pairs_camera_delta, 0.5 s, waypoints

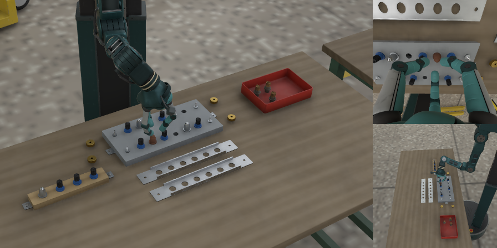R -93 9 1825, -3 78 63, -100 0 -5, 27, tips 0 -22 152, 19 11 152, -19 11 153. Base. Camera 1229, 4 -78 -63

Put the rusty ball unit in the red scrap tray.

position x=-5 y=+9 z=+4 rotation rx=-0.1 ry=-0.2 rz=+0.3 grip=+1 thumb thumb_x=+0 thumb_y=+1 thumb_z=+0 index index_x=+0 index_y=+0 index_z=+0 middle middle_x=+0 middle_y=+0 middle_z=+0
